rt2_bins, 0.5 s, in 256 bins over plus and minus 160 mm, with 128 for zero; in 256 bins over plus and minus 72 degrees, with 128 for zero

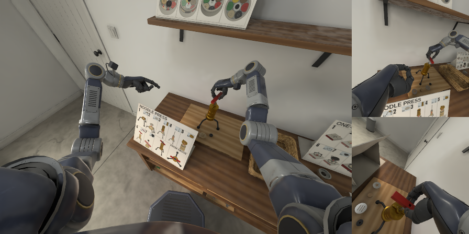R 684 -179 308, 0 0 -100, 51 86 0, 15, tips 14 31 123, 23 62 125, 6 61 124, -10 43 56, -22 42 51. L 544 192 408, -26 -67 -69, -93 36 0, 0, tips 33 -78 95, 28 -110 122, 5 -40 64, -10 -37 59, -22 -37 55. Base. Head 7 52. Camera 110 10 802, 61 7 -79, 12 -99 0

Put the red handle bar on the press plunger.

0 128 126 116 128 128 128 254 128 128 128 128 128 128 128 128 128 128 128 128 128 128 128 128 128 128 128 128 128 255 128 128 128 128 128 128 128 128 128 128 128 128 128 128 128 128 128 128 128 128
